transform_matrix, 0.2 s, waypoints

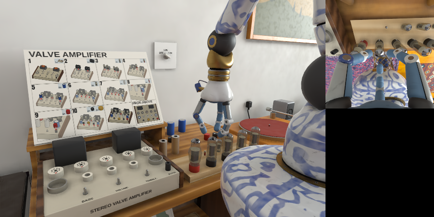R 347 32 937, 1 1 -100, -53 -85 -1, 40, tips 0 -28 147, 24 14 147, -24 14 146. Base. Camera -84 456 1151, 84 -48 -25, -49 -87 1
matrix: 0.847 -0.531 0.008 0.347 -0.531 -0.847 0.006 0.032 0.004 -0.009 -1.000 0.937; gripper: 0.040; thumb: 0.000 -0.028 0.147; index: 0.024 0.014 0.147; middle: -0.024 0.014 0.146
base: 0.000 0.000 0.000

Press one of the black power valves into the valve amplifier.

matrix: 0.848 -0.530 0.009 0.346 -0.530 -0.848 0.006 0.033 0.005 -0.010 -1.000 0.933; middle: -0.025 0.014 0.147
